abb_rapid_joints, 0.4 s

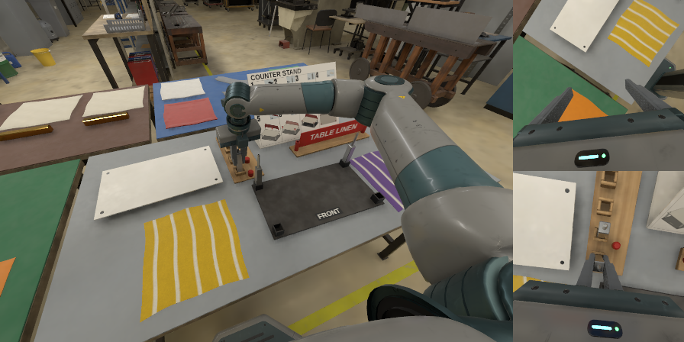R joints 90 32 -93 102 -102 82 68, 653 -129 66, 21 1 -98, 6 -100 0, 20. L joints 81 92 -52 128 -69 93 -4, 407 434 256, 24 -24 -94, -70 -71 0, 128. Torso joints 647. Base. Camera 131 -24 554, 66 -22 -72, -31 -95 0
T_ROB_R: MoveAbsJ [89.7,32.0,-92.9,102.1,-102.2,82.4,68.0], vmax, fine, tool0;
T_ROB_R: g_MoveTo 19.5;
T_ROB_L: MoveAbsJ [81.0,91.6,-51.5,127.8,-69.3,92.7,-4.1], vmax, fine, tool0;
T_ROB_L: g_MoveTo 128.0;
Set_torso [647.3];
Set_base [0.0,0.0,0.0];

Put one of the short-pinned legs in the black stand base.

T_ROB_R: MoveAbsJ [90.7,31.9,-92.3,102.1,-101.1,83.3,68.1], vmax, fine, tool0;
T_ROB_R: g_MoveTo 0.0;
Set_base [0.1,0.1,0.0];
